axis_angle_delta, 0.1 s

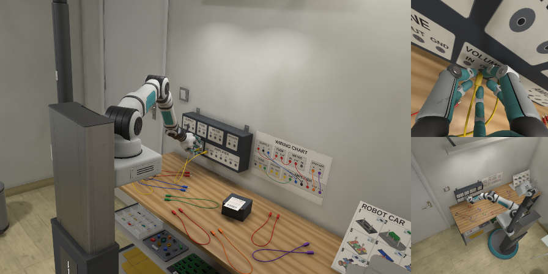R 789 335 929, 78 -6 -62, -29 -92 -26, 29, tips 0 -22 147, 21 -7 146, 13 19 147, -13 19 147, -21 -7 147. Base. Camera -549 -986 1688, 68 65 -34, 71 -70 9

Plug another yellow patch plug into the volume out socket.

position: -0.4 0.0 -0.2; rotation: -0.15 -0.97 0.17 4.9; gripper: 2.9; thumb: 0.0 0.0 0.0; index: 0.0 0.0 0.0; middle: 0.0 0.0 0.0; ring: 0.1 0.0 0.0; little: 0.0 0.0 0.0
base: 0.0 0.0 0.0
